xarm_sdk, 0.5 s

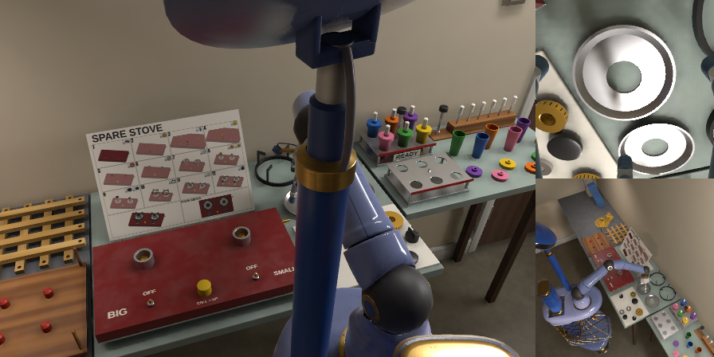R 637 108 81, -1 1 -100, 84 -54 -1, 142, tips 0 -82 147, 71 41 146, -71 41 147. Base. Camera -416 198 948, 78 2 -63, 2 -100 -1
arm.set_servo_cartesian([636.8, 107.9, 80.9, -179.3, 0.0, 57.1])
arm.set_gripper_position(850)
arm.move_thumb(0.0, -81.7, 146.7)
arm.move_index(70.9, 40.7, 146.4)
arm.move_middle(-70.8, 41.3, 146.8)
base.move(0.0, 0.0, 0.0)

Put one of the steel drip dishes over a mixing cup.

arm.set_servo_cartesian([634.8, 107.2, 50.8, -179.4, -0.1, 57.1])
arm.move_thumb(0.0, -82.3, 147.1)
arm.move_index(71.2, 41.0, 146.2)
arm.move_middle(-70.7, 41.3, 146.9)
